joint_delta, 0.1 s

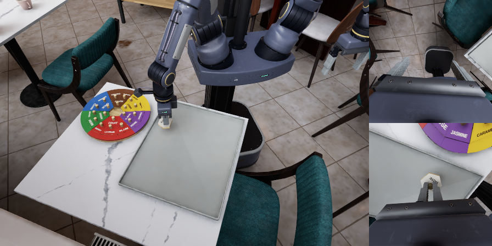R joints -6 32 -54 113 19 34 42, 341 -427 824, 1 0 -100, -99 13 -1, 11. L joints -25 15 -10 100 -18 71 21, 418 172 1025, 0 0 -100, 0 -100 0, 110. Torso joints 478. Base. Camera 944 -488 1532, -62 14 -77, 22 98 0

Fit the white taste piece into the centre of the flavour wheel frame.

R570496467479546521553496 B500500500
